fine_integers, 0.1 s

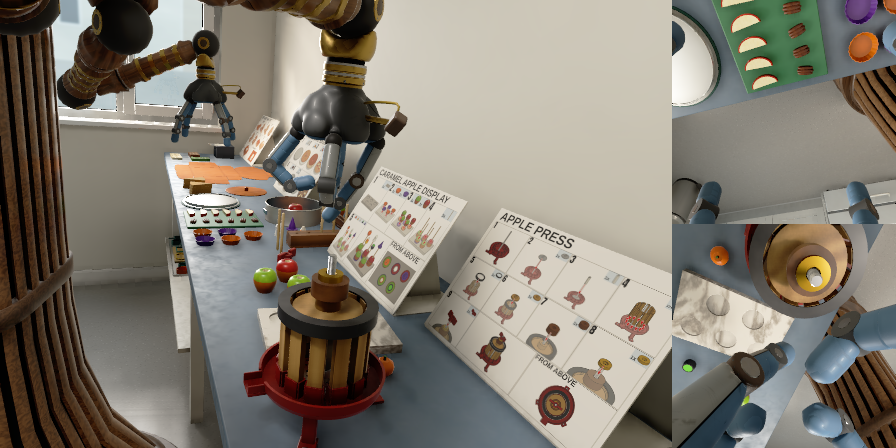R 531 -304 302, -2 2 -100, -98 19 3, 15, tips 0 0 179, 34 0 132, 0 34 132, -34 0 132. L 216 601 287, 0 0 -100, 71 -71 0, 195, tips 0 110 179, 110 0 179, 0 -110 179, -110 0 179. Base. Camera 451 -978 479, 13 95 -28, 99 -11 9
53118,-30424,30195,19937,-24172,-413,1481,0,-18,17867,3409,-26,13222,15,3423,13210,-3430,21,13194,21638,60060,28726,29022,11997,58,19540,0,10975,17883,10984,0,17878,-1,-10982,17879,-10981,0,17880,0,0,0

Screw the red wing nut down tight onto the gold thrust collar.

52866,-25543,28697,19796,-24214,-981,1485,0,-42,17881,3397,-29,13248,14,3437,13202,-3440,30,13213,21675,60102,28656,29005,11993,45,19540,0,10975,17883,10984,0,17878,-2,-10982,17879,-10981,0,17880,7,1,-4
